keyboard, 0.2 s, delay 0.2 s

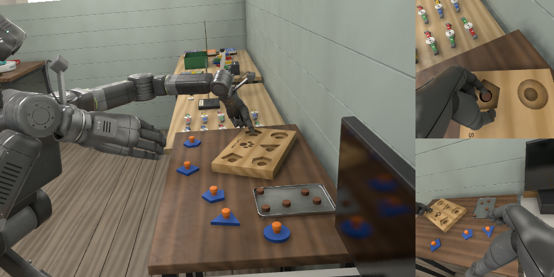R -176 281 709, 4 64 77, 100 2 -7, 96, tips 15 -12 123, 21 106 124, 4 106 125, -13 107 122, -28 104 102. L 126 507 1290, 41 85 -33, -10 -32 -94, 18, tips 15 -24 124, 15 -71 125, 7 -43 74, -10 -41 66, -21 -39 60. Camera 1377, -3 38 92, 100 8 0

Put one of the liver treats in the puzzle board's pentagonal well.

-
